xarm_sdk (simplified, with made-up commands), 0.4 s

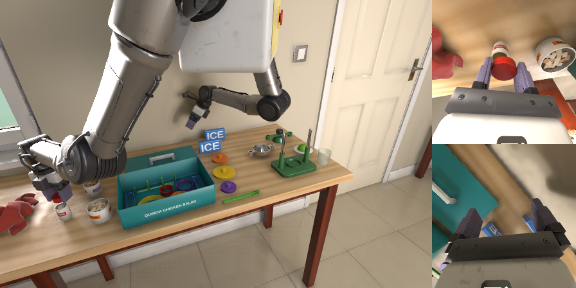R 305 -412 136, 53 -1 -85, 3 -100 3, 94. L 560 163 92, 0 0 -100, -99 -13 0, 43. Base. Camera -118 588 568, 26 -85 -46, -96 -27 -5
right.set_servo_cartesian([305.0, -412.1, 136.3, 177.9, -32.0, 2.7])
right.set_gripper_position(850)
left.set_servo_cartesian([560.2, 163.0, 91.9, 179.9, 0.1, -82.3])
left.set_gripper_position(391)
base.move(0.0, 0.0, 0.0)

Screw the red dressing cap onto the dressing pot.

right.set_servo_cartesian([305.2, -412.1, 136.4, 177.9, -32.1, 2.7])
left.set_servo_cartesian([567.2, 168.9, 70.2, 179.9, 0.1, -82.3])
left.set_gripper_position(311)
